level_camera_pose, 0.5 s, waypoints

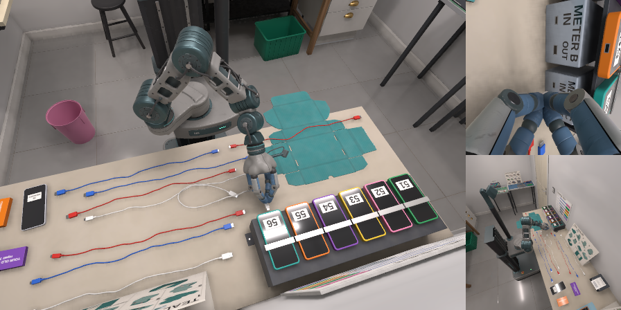R 130 798 297, 23 65 -73, -55 -54 -64, 0, tips 0 -8 158, 9 0 159, 0 8 158, -10 0 158. Base. Camera 1668, 2 86 50, 100 -2 0
R533700324523565427445446436000t500500500i500500500m500500500r500500500 B500500500

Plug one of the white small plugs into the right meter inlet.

R533701324521565427444446437000t500531478i457500463m500459465r542500464
